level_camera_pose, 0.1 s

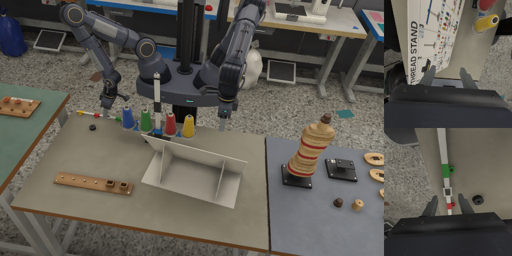R -379 1052 1168, -24 97 4, -17 0 -99, 50. L 167 781 836, 0 100 0, 14 0 99, 60. Base. Camera 1099, 4 70 71, 100 -6 0
R405763542476597504483500401050 L542695459500600500514500599060 B500500500

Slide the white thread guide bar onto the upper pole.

R405767542476597504483500401050
